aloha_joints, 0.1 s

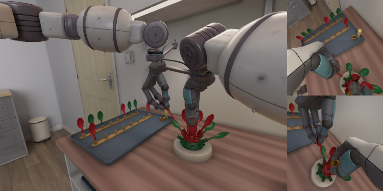R joints 95 26 -64 101 47 -79 41, 785 51 128, 0 0 -100, 91 42 0, 17, tips 22 39 153, 34 76 154, 9 76 154. L joints 134 40 -109 97 93 -87 150, 772 159 162, 7 -46 -89, 4 -89 46, 0, tips 22 -50 152, 34 -62 155, 8 -63 153. Torso joints 414. Base. Camera 348 -146 323, 70 68 -23, 68 -73 -7
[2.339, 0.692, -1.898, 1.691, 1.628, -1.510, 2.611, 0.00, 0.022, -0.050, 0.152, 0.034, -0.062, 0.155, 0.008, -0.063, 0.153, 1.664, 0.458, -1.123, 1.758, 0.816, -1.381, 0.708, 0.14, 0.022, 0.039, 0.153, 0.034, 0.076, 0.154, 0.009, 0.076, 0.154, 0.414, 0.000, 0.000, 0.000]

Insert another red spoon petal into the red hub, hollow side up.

[2.307, 0.684, -1.893, 1.691, 1.604, -1.462, 2.633, 0.00, 0.025, -0.072, 0.143, 0.030, -0.049, 0.149, 0.007, -0.054, 0.148, 1.662, 0.458, -1.124, 1.759, 0.816, -1.380, 0.709, 0.02, 0.024, 0.061, 0.145, 0.032, 0.064, 0.149, 0.009, 0.066, 0.150, 0.415, 0.000, 0.000, 0.000]
